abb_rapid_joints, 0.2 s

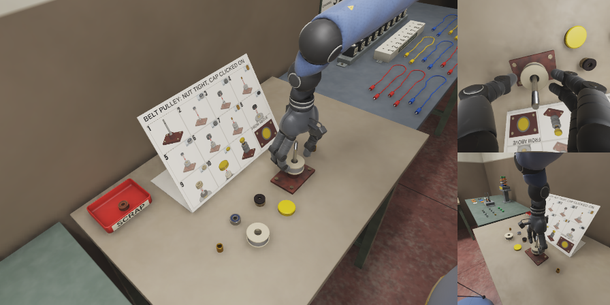R joints 133 45 -126 130 -69 20 100, 590 -246 82, 1 0 -100, 35 94 1, 64, tips 0 -44 176, 15 42 178, -15 43 178. Torso joints 541. Base. Camera 276 385 743, 49 -55 -67, -78 -62 -7
MoveAbsJ [133.3,44.9,-125.8,130.1,-68.8,19.7,100.2], vmax, fine, tool0;
g_MoveTo 63.8;
Set_thumb [0.0,-43.9,176.5];
Set_index [15.2,42.2,177.8];
Set_middle [-15.2,42.5,178.2];
Set_torso [540.9];
Set_base [0.0,0.0,0.0];

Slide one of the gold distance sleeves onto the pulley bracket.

MoveAbsJ [136.8,44.9,-124.5,129.2,-70.8,24.3,99.4], vmax, fine, tool0;
g_MoveTo 40.7;
Set_thumb [0.0,-32.2,176.4];
Set_index [15.2,30.5,177.8];
Set_middle [-15.2,31.0,178.2];
Set_torso [540.0];
